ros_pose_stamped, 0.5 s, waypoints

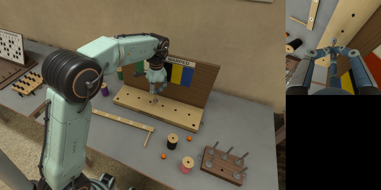R 473 -103 173, -1 -1 -100, 100 0 -1, 3, tips 0 -10 145, 8 5 145, -8 5 145. Base. Camera -34 -297 753, 59 31 -75, 42 -90 -4
pose: {position: {x: 0.4729, y: -0.1027, z: 0.1731}, orientation: {x: 0.708, y: 0.707, z: -0.004, w: 0.001}}
gripper: {position: 0.0029}
thumb: {thumb_x: 0.0000, thumb_y: -0.0102, thumb_z: 0.1455}
index: {index_x: 0.0080, index_y: 0.0045, index_z: 0.1453}
middle: {middle_x: -0.0077, middle_y: 0.0046, middle_z: 0.1453}
base: {forward: 0.0000, left: 0.0000, turn_left: 0.000}

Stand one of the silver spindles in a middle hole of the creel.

pose: {position: {x: 0.4894, y: -0.0743, z: 0.1614}, orientation: {x: 0.708, y: 0.706, z: -0.004, w: 0.001}}
gripper: {position: 0.0000}
thumb: {thumb_x: 0.0000, thumb_y: -0.0013, thumb_z: 0.1407}
index: {index_x: -0.0021, index_y: -0.0015, index_z: 0.1393}
middle: {middle_x: 0.0024, middle_y: -0.0014, middle_z: 0.1388}
